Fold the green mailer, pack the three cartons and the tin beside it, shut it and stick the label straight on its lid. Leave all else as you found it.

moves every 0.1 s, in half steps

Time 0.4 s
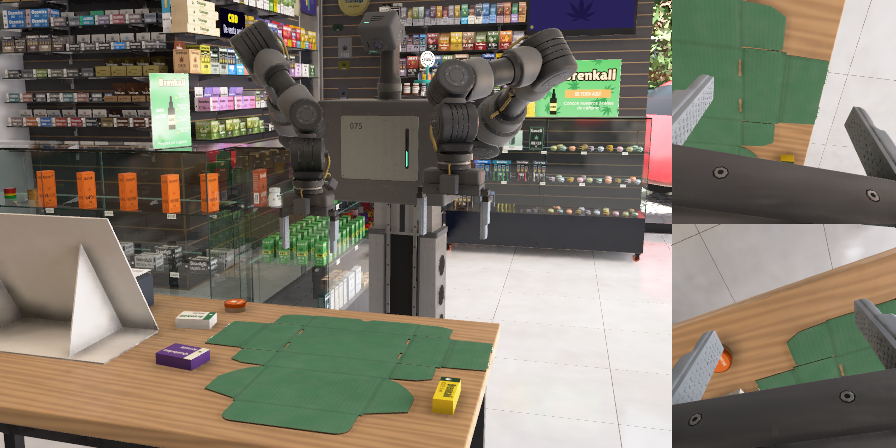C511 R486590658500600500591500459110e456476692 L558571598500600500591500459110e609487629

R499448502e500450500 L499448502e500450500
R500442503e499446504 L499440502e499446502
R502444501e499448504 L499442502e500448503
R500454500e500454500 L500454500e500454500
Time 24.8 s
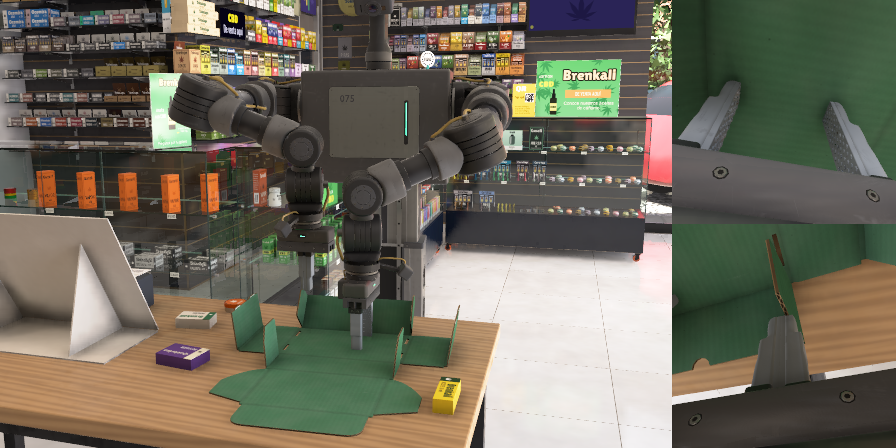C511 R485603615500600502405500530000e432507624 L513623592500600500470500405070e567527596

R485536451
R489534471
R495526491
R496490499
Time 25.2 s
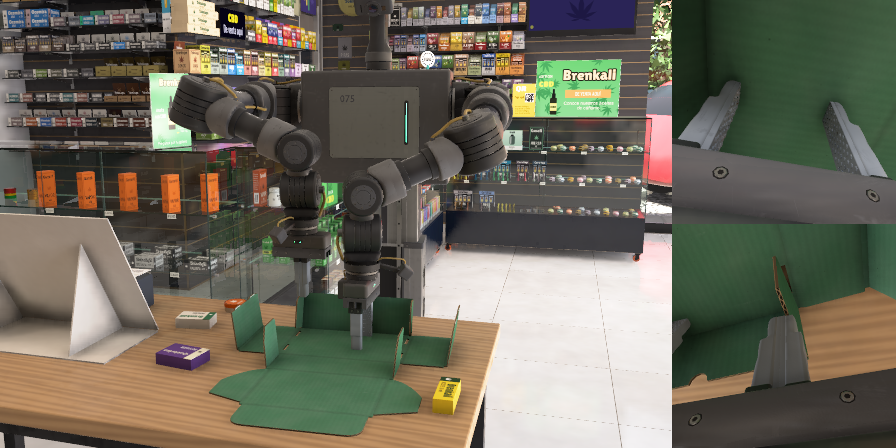C511 R484604609500600502405500530000e432508624 L513623592500600500470500405070e567527596

R492460491500500500500e494462505
R480456454492500501500
R468472420488500503500
R460494398486500505500
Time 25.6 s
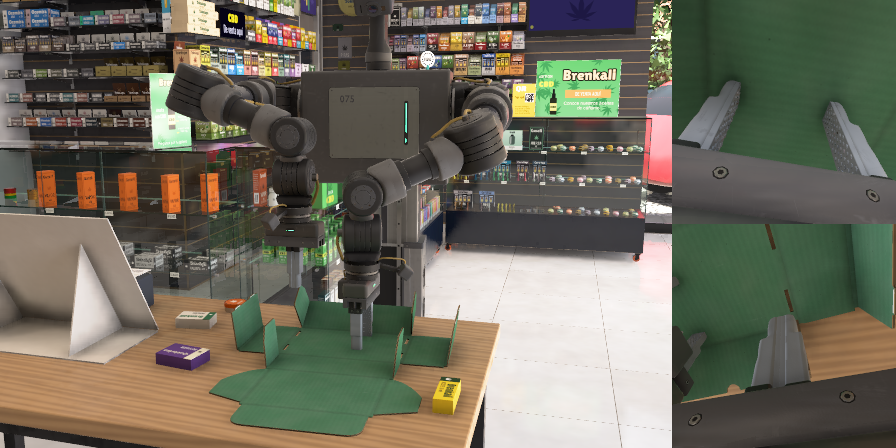C511 R480597602499600498405500530000e430502625 L513623592500600500470500405070e567527596

R459502390486500505500
R459506390489500504500
R462508389493500502500
R463510391
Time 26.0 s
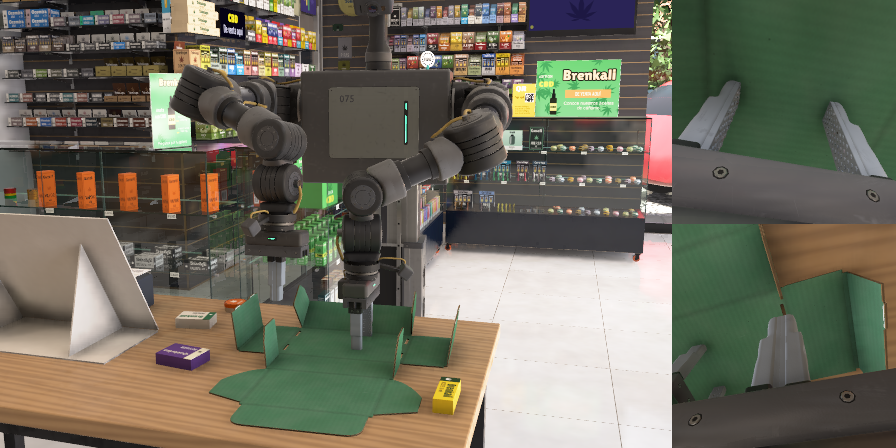C511 R471598578497600491405500530000e434503624 L513623592500600500470500405070e567527596

R465514395
R468526404
R476544423
R485574453
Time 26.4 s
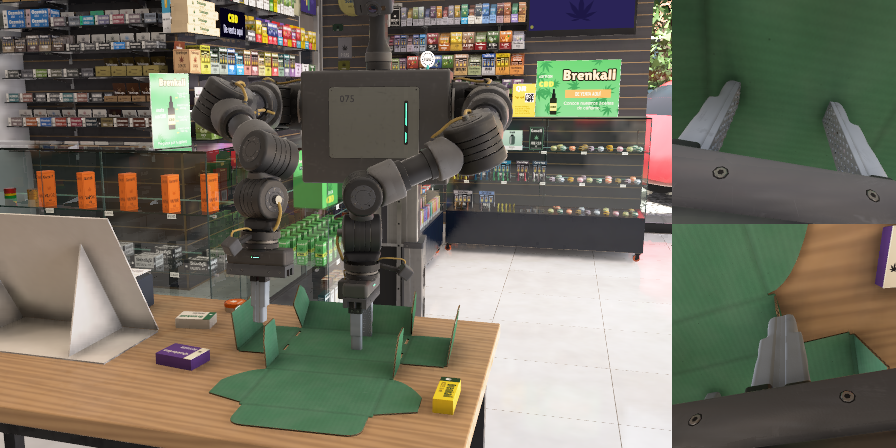C511 R465604561497600491405500530000e444509620 L513623592500600500470500405070e567527596

R495590481
R502568504
R507526518497500500500
R511500529499500502500e472480504
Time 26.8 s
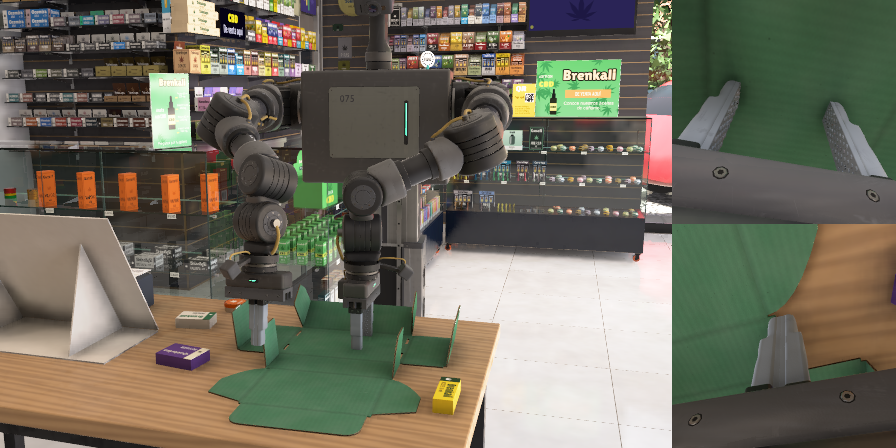C511 R465612561497599488405500530000e447517620 L513623592500600500470500405070e567527596

R514488534500500500500
R496502489 L498502499
hold
R494512485
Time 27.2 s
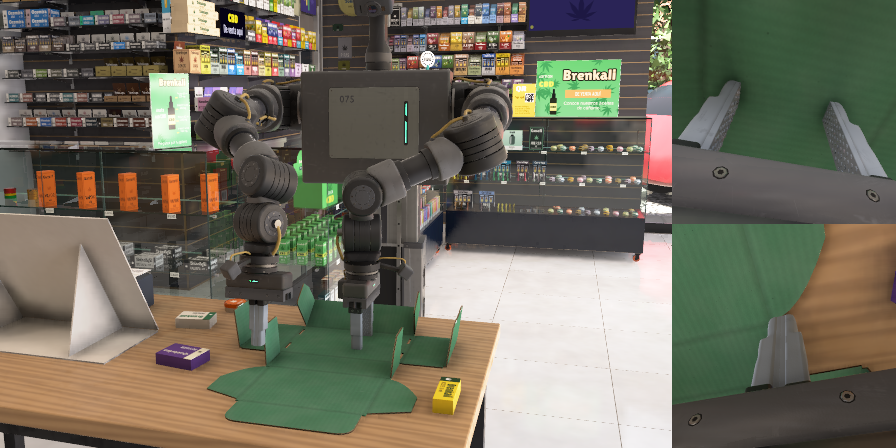C511 R465613561496599488405500530000e446516620 L513623592500600500470500405070e567527596

hold
hold
hold
R502504497 L500504500
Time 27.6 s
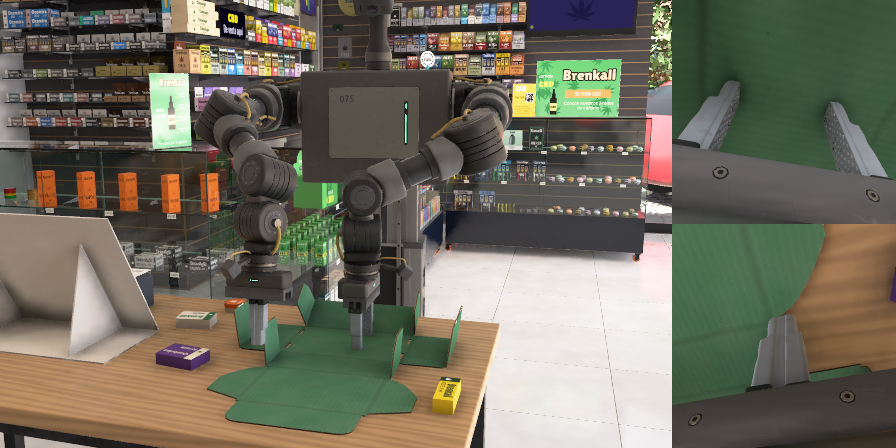C511 R465612561497599489405500530000e446516620 L513623592500600500470500405070e567527596

R505508496 L501508498
R506512495503498500500 L500510500
R505512494 L501514498
hold
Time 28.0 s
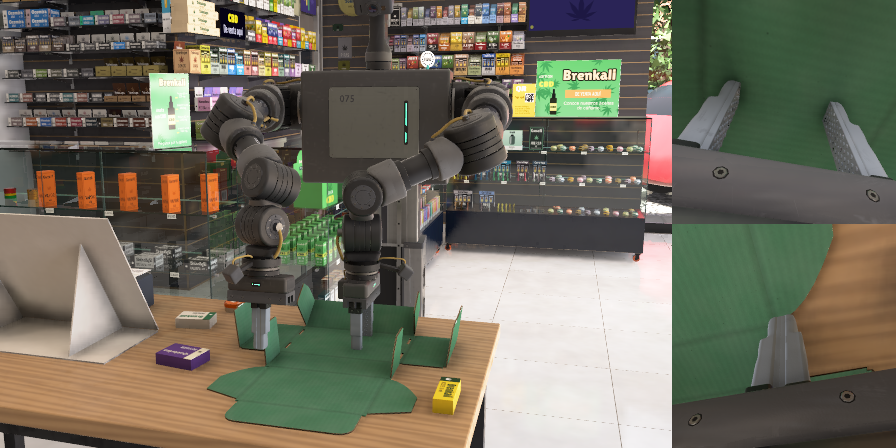C511 R466614561497599490404500530000e449518620 L513623592500600500470500405070e567527596

hold
hold
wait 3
R500504497
hold
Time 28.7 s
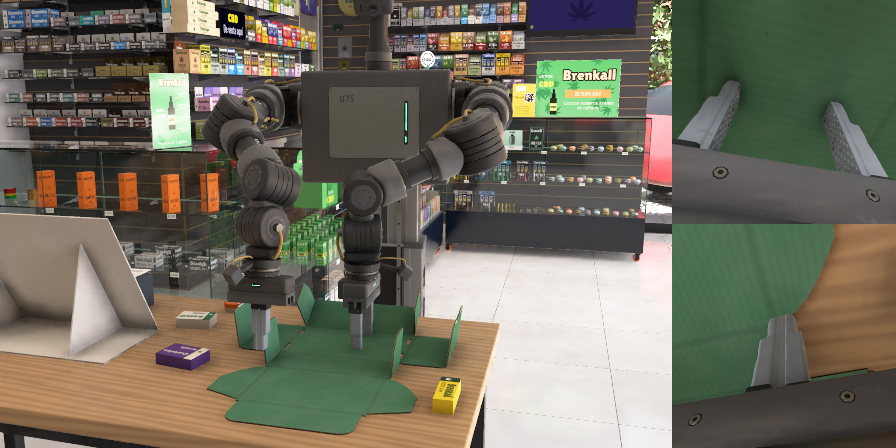C511 R466614560497599490404500530000e449518620 L513623592500600500470500405070e567527596

hold
hold
R502498504
R504494508
R506484515
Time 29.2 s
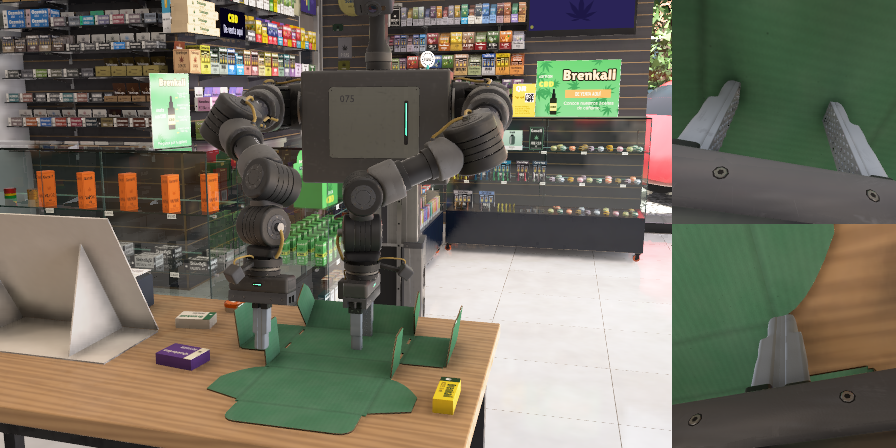C511 R466614561497599490404500530000e448517620 L513623592500600500470500405070e567527596

R508478519497500500500
R511470529
R512470540494500501500
R515474547488500503500
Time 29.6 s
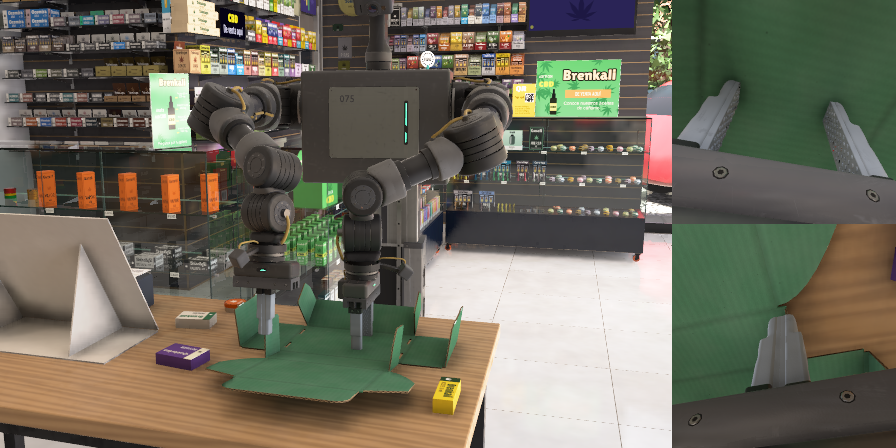C511 R468608566496599486405500530000e441511621 L513623592500600500470500405070e567527596

R515478552479500507500
R517486556477500507500
R519496557477500507500
R519508557479500507500
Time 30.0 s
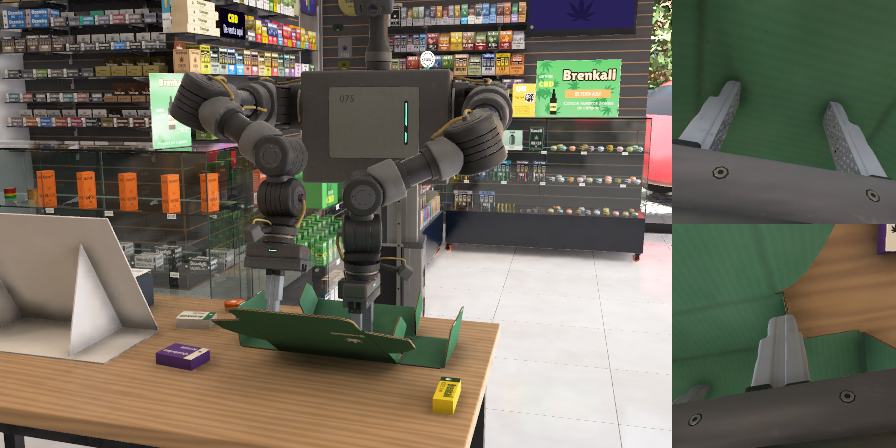C511 R471603575491595469405500530000e432506624 L513623592500600500469500405070e567527596

R519516557479500507500
R515524552482500507500
R513530543486500505500
R508534529493500502500
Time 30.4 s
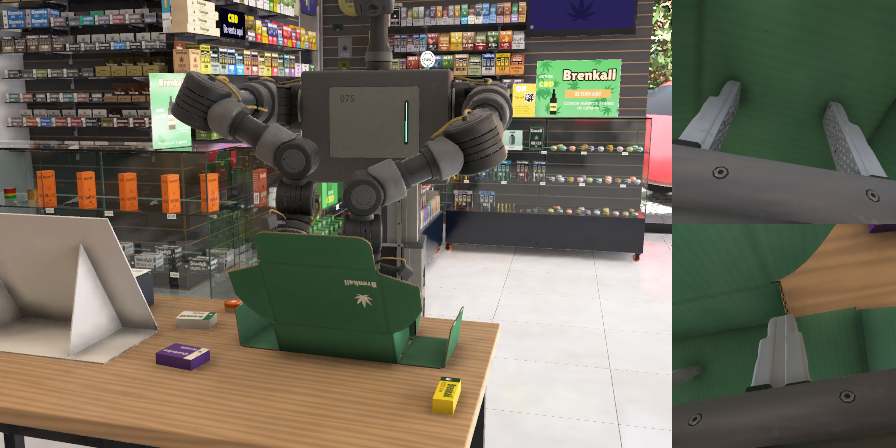C511 R474602585486588455405500530000e434507623 L513623592500600500469500405070e567527596

R504534521498500499500
R501532508501500498500
R497528500
hold
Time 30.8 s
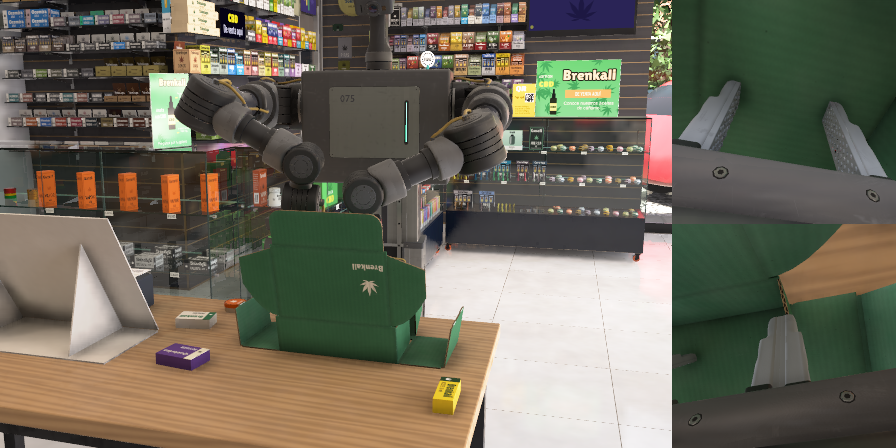C511 R476604589486587453404500529000e435508623 L513623592500600500469500405070e567527596

hold
hold
L506474495501498498513
L515434494
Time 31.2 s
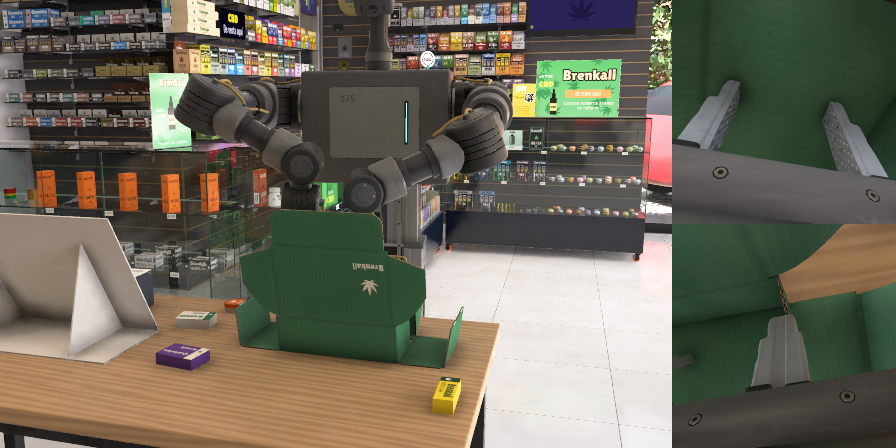C511 R476604589486587453404500529000e435508623 L514622592500600501469501405070e567526595

L521400493e531416483
Re497516500 L528400499e531394486
L541414506e537394491
L555432514e553422493
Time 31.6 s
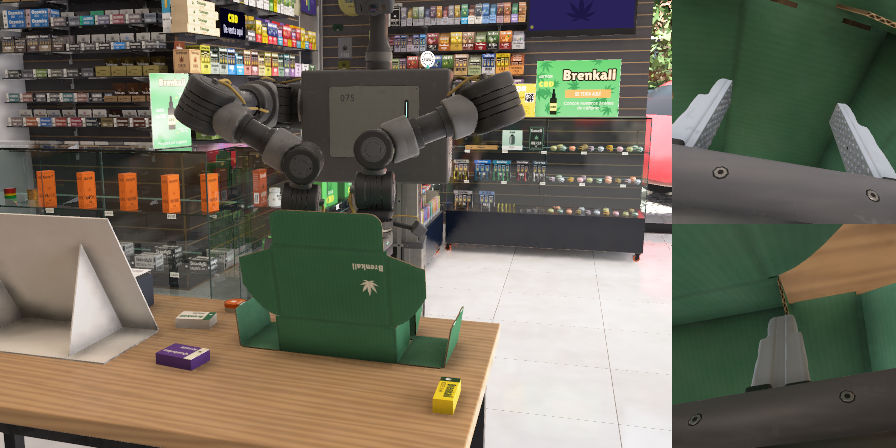C511 R476604589486587453404500529000e435508623 L521601593500600500470500405083e574508593

L573460523e575458492
L585488528e585486492
L582510525e578502494
L567528519e561516496
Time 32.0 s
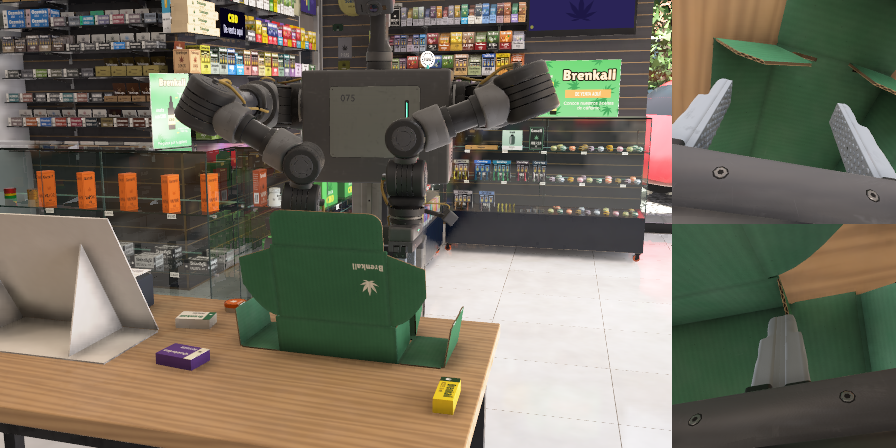C511 R476604589486587453404500530000e435508623 L536598599500600500470500405083e589503591

L540546511e532528497
L516554499
L498536486
L491508473
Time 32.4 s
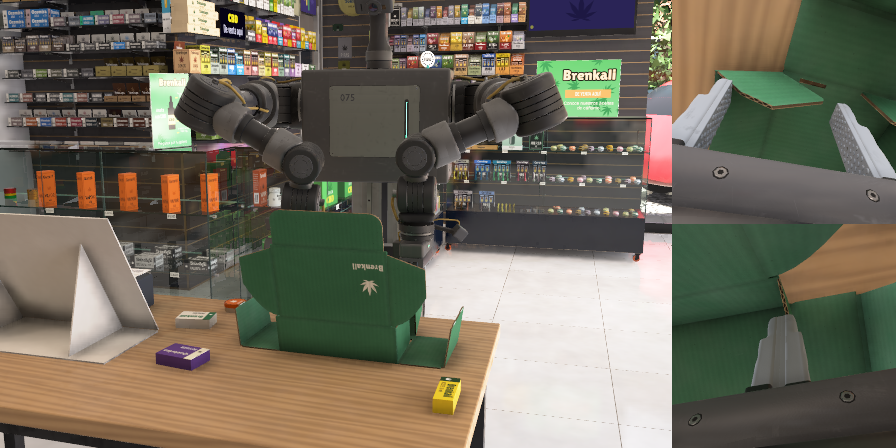C511 R476604589486587453404500529000e435508623 L540606599500600500470500405083e593509591

L485490463500498500500
L483490459500496500500
L483496457500494500500
L484502455500494500500
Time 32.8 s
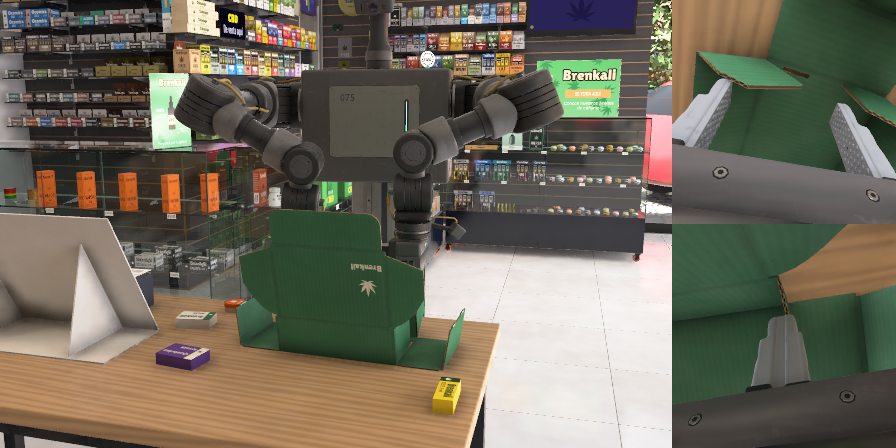C511 R475604589486587453404500530000e435508623 L538604593500600500472500404083e591507591

L485506458500494500500
L485508461500494500500
L485510463500494500500
L487510467500494500500
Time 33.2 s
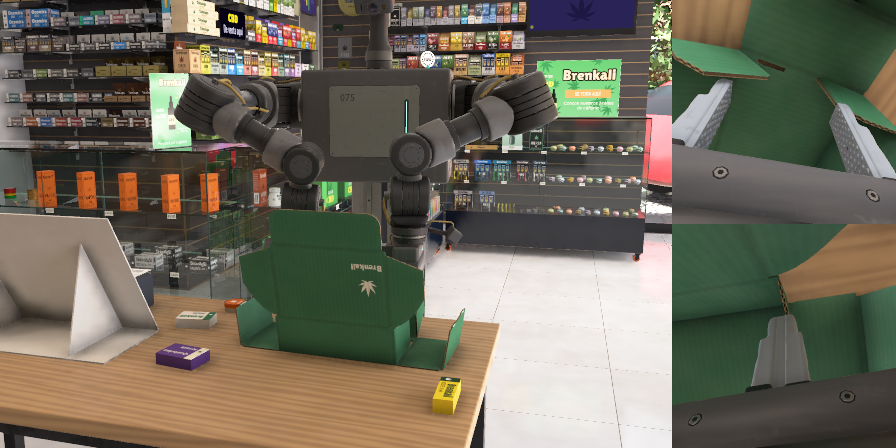C511 R475604589486587453404500530000e435508623 L535605585500600500477500403083e588508591

L489512471
L491512475
L495514484
L498512493
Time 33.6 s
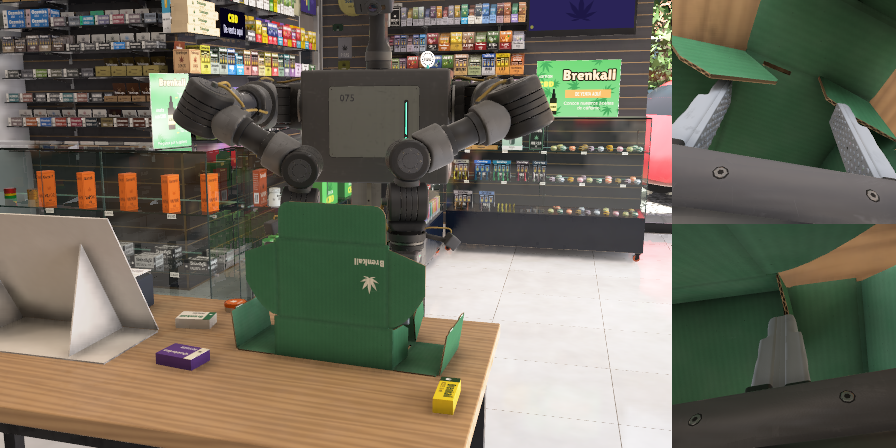C511 R475606588486588454404500529000e435509623 L533607582500600500478500402083e586510591

L500514500
R497504500500500500540 L500514500
R500480510501500498540
R500458520504500498540
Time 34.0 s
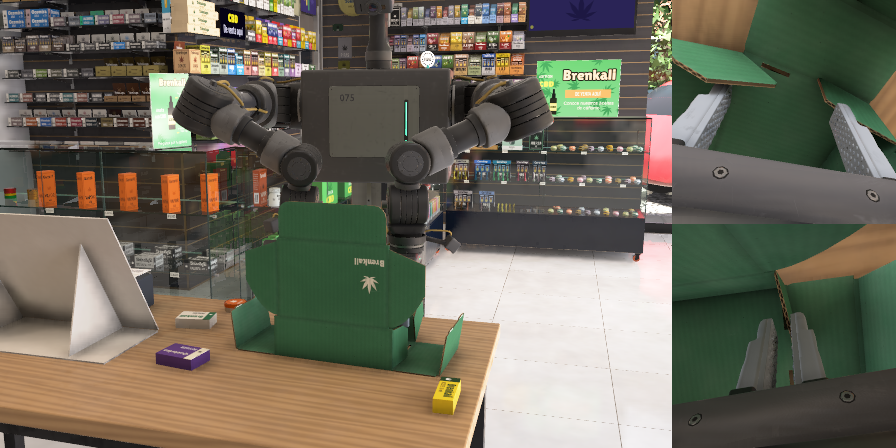C511 R475603589487588454404501529020e434509623 L533608581500600499478499402082e586511591

R495454526511500493540
R487476533517498488540 L500508503503500500509
R480492533523498483540
R476500532525498481540 L499506502504500498517
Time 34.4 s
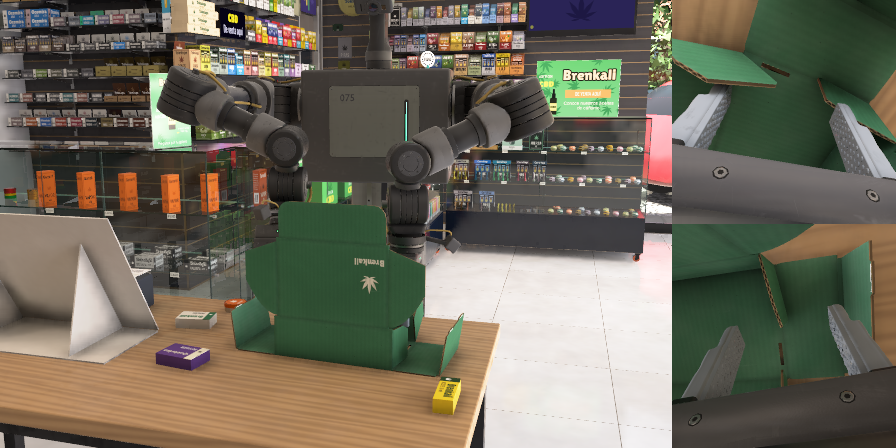C511 R472598596495593465404505529078e426503627 L533608581500600499478499402089e586511591

R477500530526498480539 L500504503
R479500534526496480500
R480498533526496480500 L502504501
R480500533525496481500
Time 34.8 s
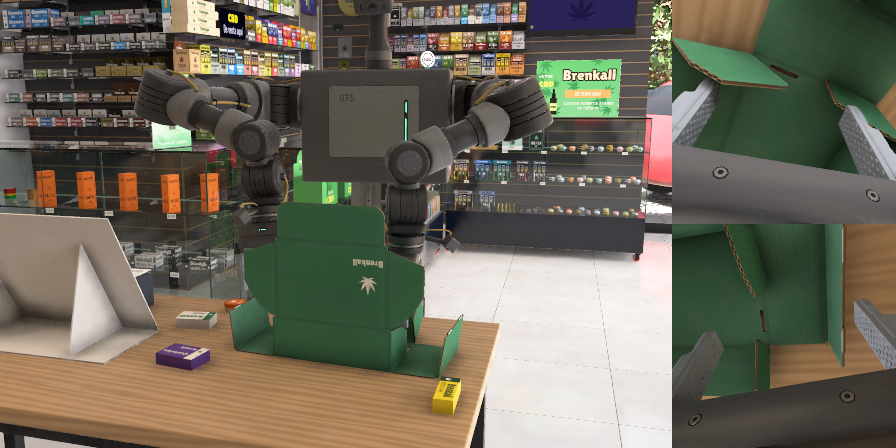C511 R469598602507598479405513528110e412504634 L533608582500600499478499402100e586511591

R477500533525498481500
R480502530525498481500
R491520518517498488500
R506542505
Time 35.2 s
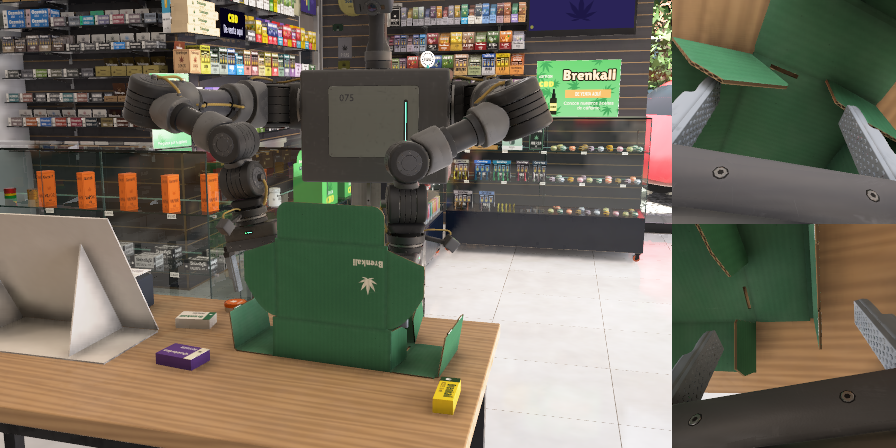C511 R465600607519598495406519529110e404506640 L533608582500600499478499402100e586511591

R518560496
R522564492
R521570493
R518572493501500506500
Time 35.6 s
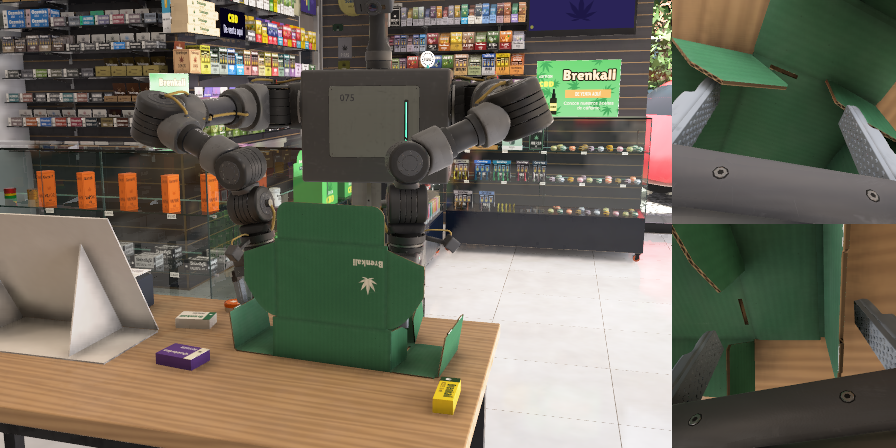C511 R469611606518598495406519529110e408515637 L533608581500600499478499402099e586511591

R512568497503500512500e549534470
R508556496504500518500
R504534498503500515500
hold
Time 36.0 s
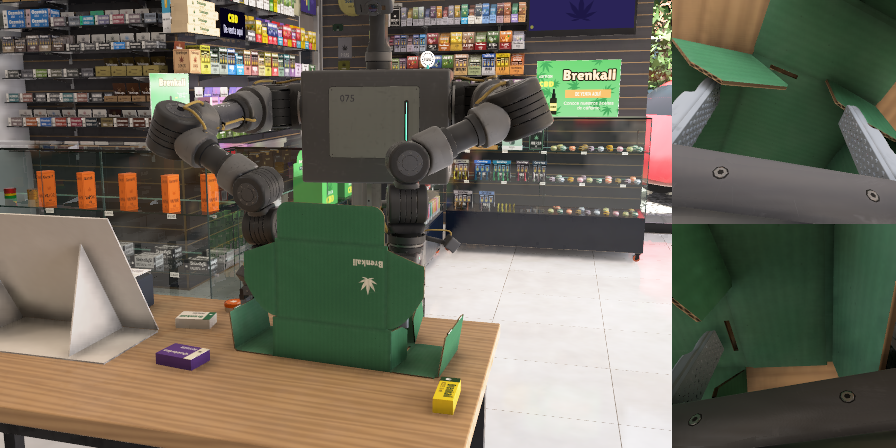C511 R471622606509600497405509529110e418521631 L533608581500600499478499402099e586511591

hold
hold
R498474499
R498444499
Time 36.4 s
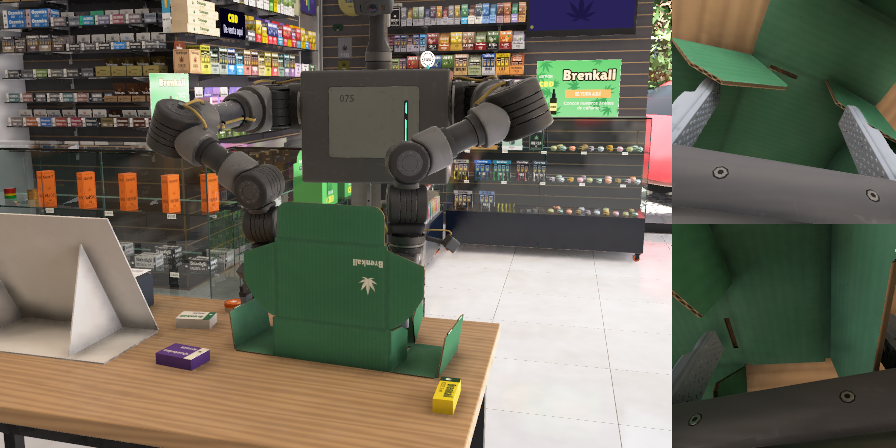C511 R470619606508600497405509529110e418520631 L533608581500600499478499402099e586511591

R500414497
R500406500500500500480
R500406500
R501416496500502500460
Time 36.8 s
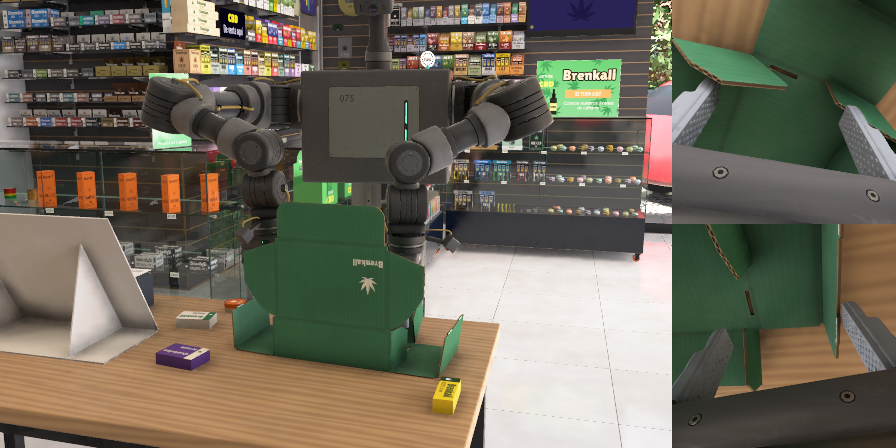C511 R470601606508600497405509529084e415508632 L533608581500600499478499402099e586511591

R503444480489504504460
R502476461479506511460e527472488
R505494451472506516460
R505498448469508517460
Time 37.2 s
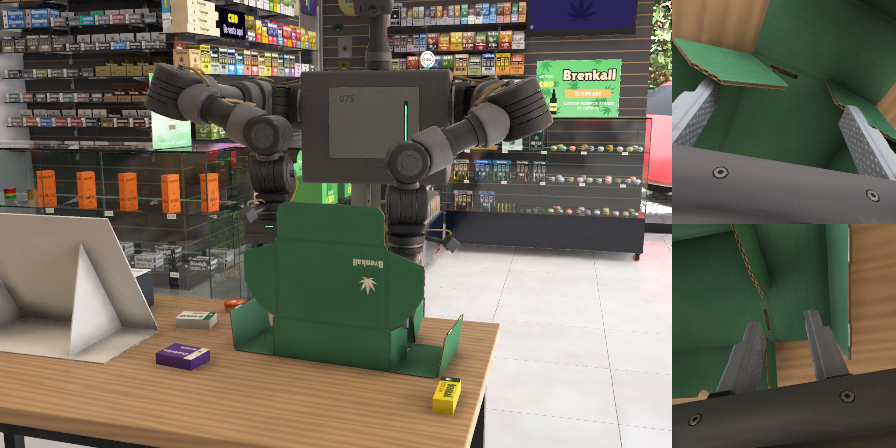C511 R471596599500598483405506532027e419501630 L533608581500600499478499402099e586511591

R504498450468508518466
R501498450468508518500
R502496448469508517500
R504496450469508517500
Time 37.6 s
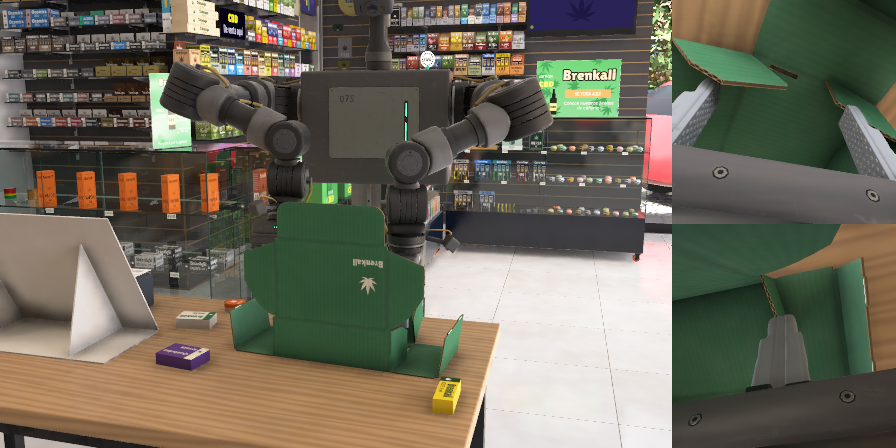C511 R471595590489593465407502536000e428501626 L533608581500600499478499402100e586511591

R504502455473506515500
R504512465477504513500
R502528478487504507500
R499540492
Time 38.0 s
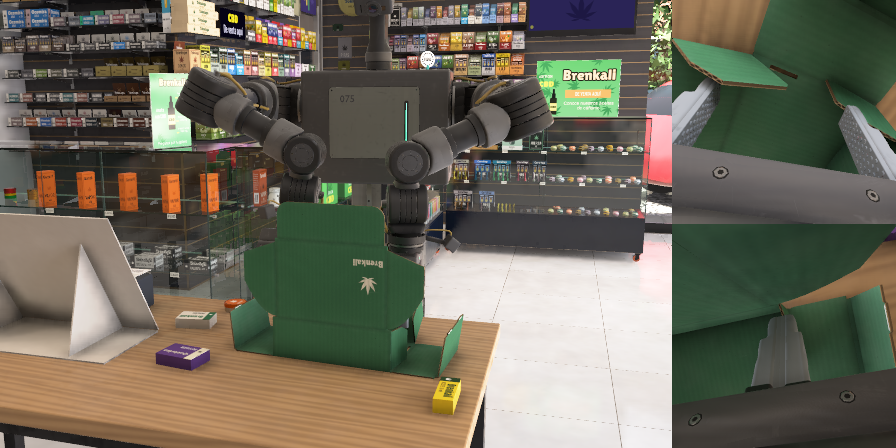C511 R472599583480585452408500539000e436504623 L533608581500600499478499402100e586511591

R497540498
R500532500
R500526500
R500522500
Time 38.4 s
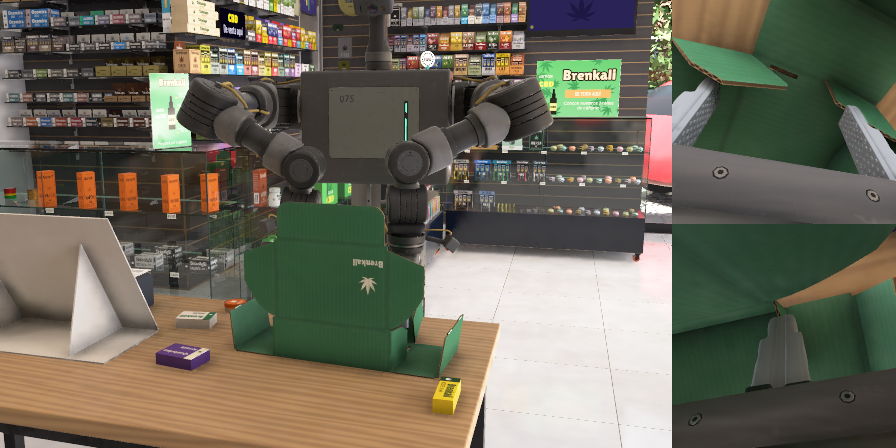C511 R472604583480585452408500539000e437510622 L533608581500600499478499402099e586511591

R500520500
R500522500500500500500
R500524500
L498502499
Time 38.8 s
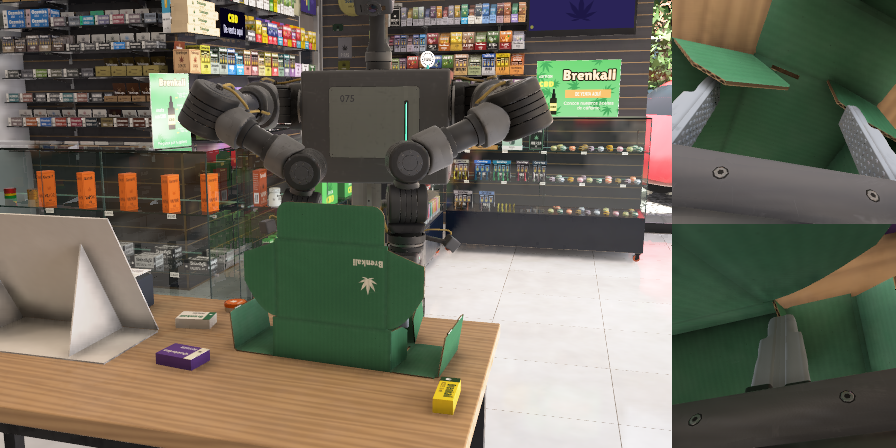C511 R472605583479584450408500539000e437511622 L533608582500600499478499402100e586511591

L500484497
L500462497e504468501
Re504508501 L500446497e507454501
L501444498500502500482
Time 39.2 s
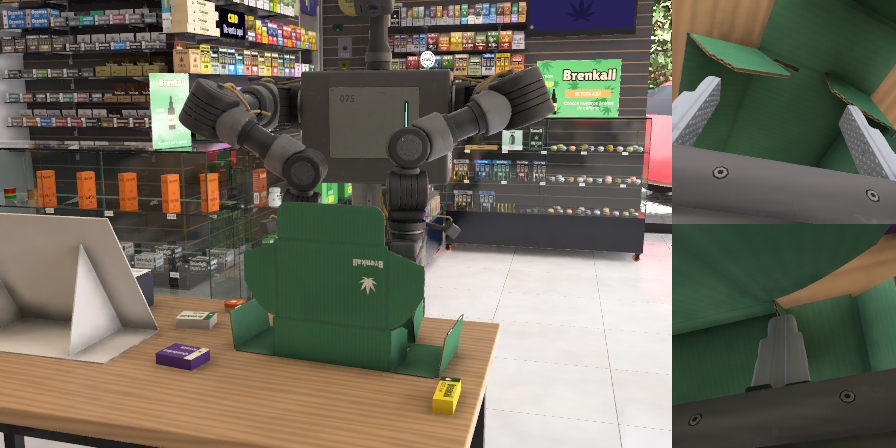C511 R472605583479584450408500539000e438510622 L533600582500600500478500402100e587506591

L513464515500514500500
L526490532501526498500
L527514534503528500500
L520530523502520501500
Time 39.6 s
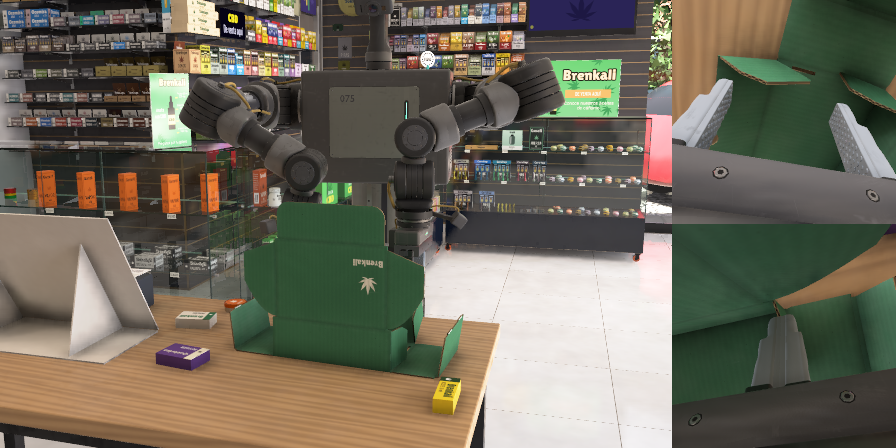C511 R472605583479584450408500539000e438510622 L537597587500600500465500406082e592502591

L510546510500510500500
L503552502
L500538497
hold
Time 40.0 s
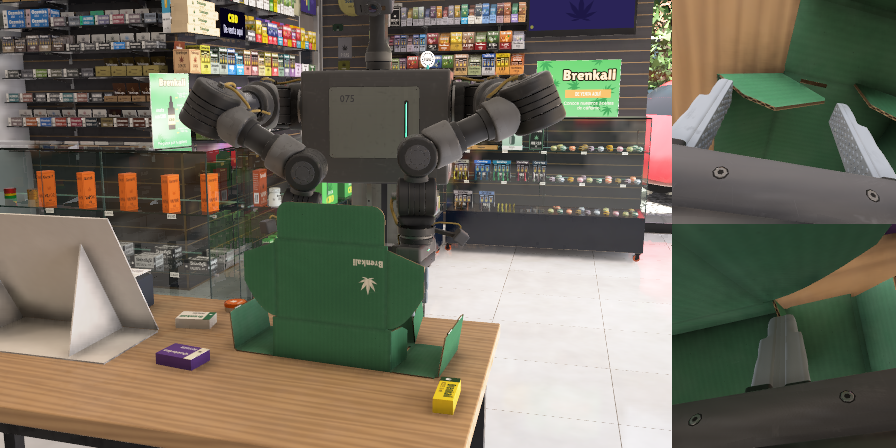C511 R472605583479584450408500539000e438510622 L539606589500600500461500408082e592508591

hold
hold
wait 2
L498504493
L496504492
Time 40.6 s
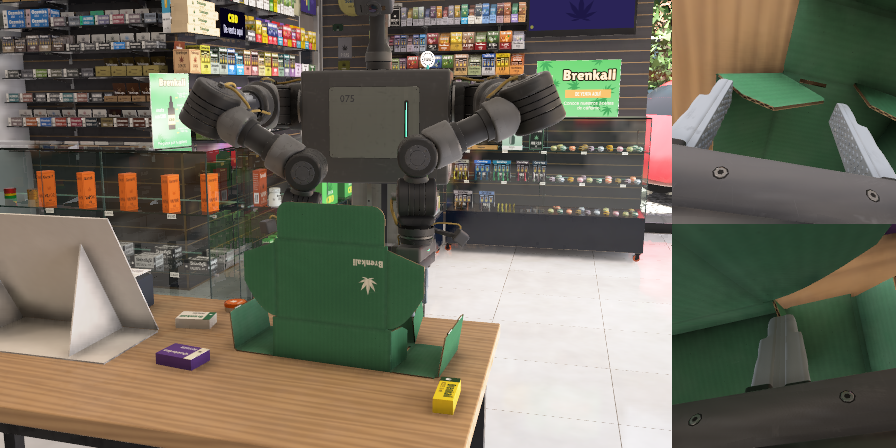C511 R472605583479584450408500539000e438510622 L539606589500600499461500408082e592508591

L498504493
hold
hold
L497500488502500501500
L492498478
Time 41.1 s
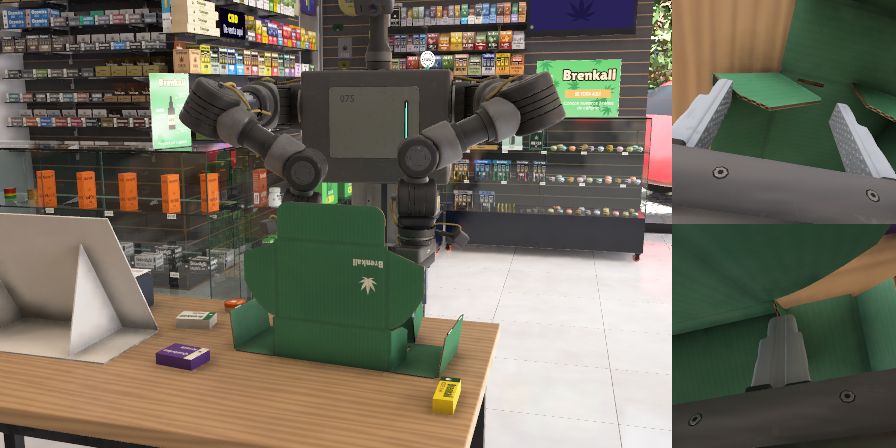C511 R472605583479584450408500539000e438510622 L538606588500600500461500408082e592508591

L488496470
L484498468503498500500
L484498465500496500500
L483500467500496500500
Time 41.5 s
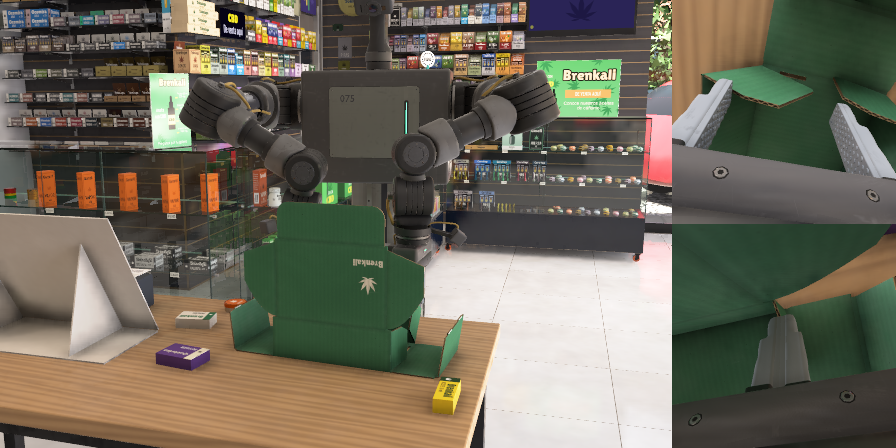C511 R472605583479584450408500539000e438510622 L536604583500600501462501407082e589508591

L484504468499496502500e484496501
L486506472499496502500
L492506478
L495506486498498499500
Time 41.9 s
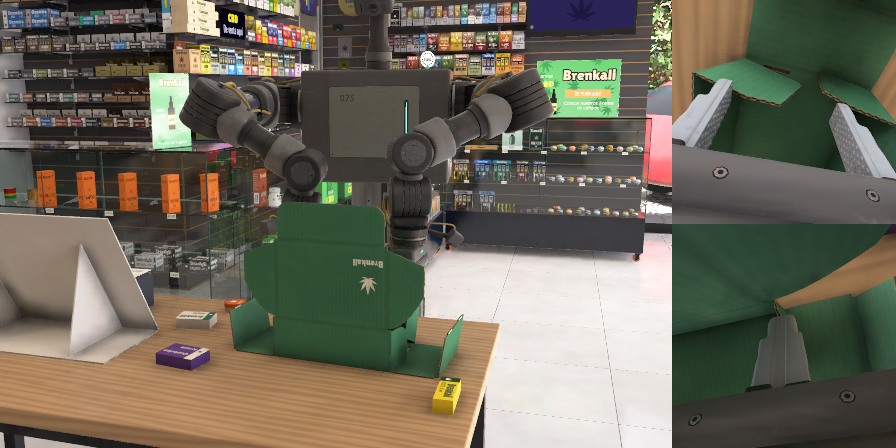C511 R472605583479584450408500539000e438510622 L534604579500600501464501407082e586507591

hold
hold
L494508485499498502500
L488510473499496502500
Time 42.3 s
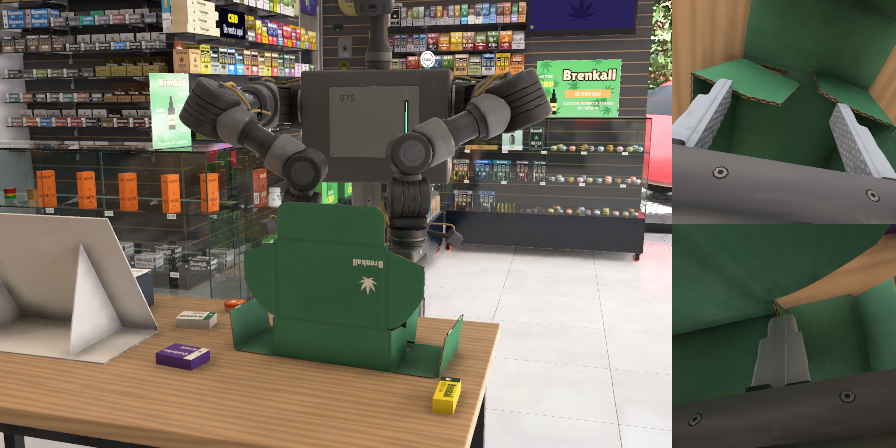C511 R472605583479584450408500539000e438510622 L533604578500600501465501406082e586507591

L484514468500494500500
L485516471
L487516475
L490516477497498500500
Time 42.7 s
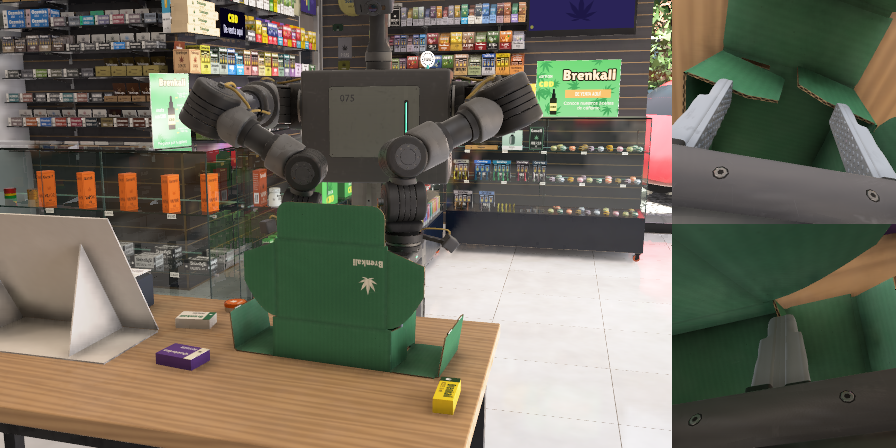C511 R472605583479584450408500539000e438510622 L531605573500600501467502406082e581509592

L495518484
L497520490
L499524494
L499528494
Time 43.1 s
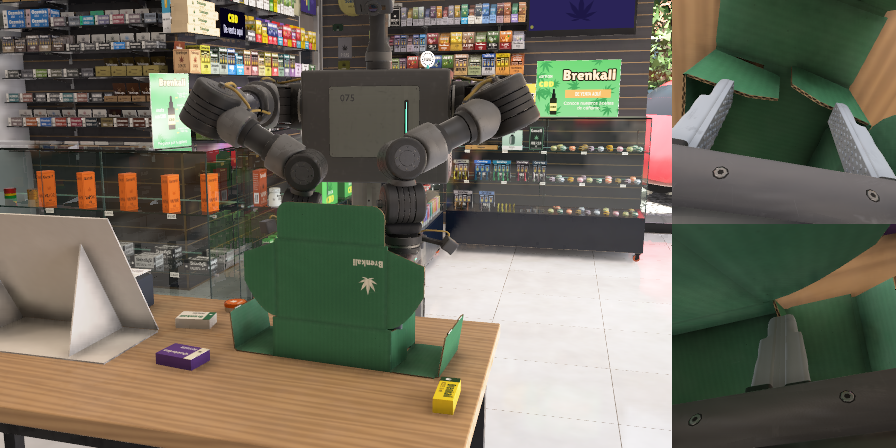C511 R472605583479584450408500539000e438510622 L530606572500600501468501405080e580509592

hold
hold
R500506500
R500488503507500498540
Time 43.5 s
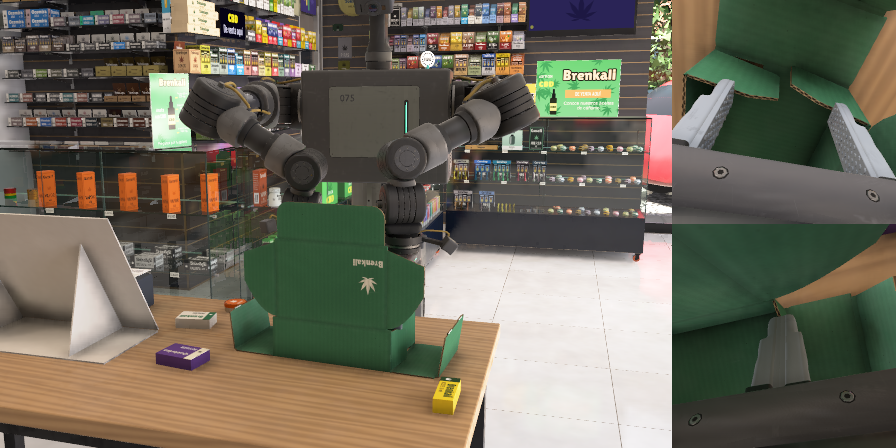C511 R472604583479584450408500539000e438510622 L530606572500600500468501405080e580510592

R505466514505500496540
R505450526506500495540
R499464534514498488540 L501528498
R489488534521496483540 L501528498503500500511
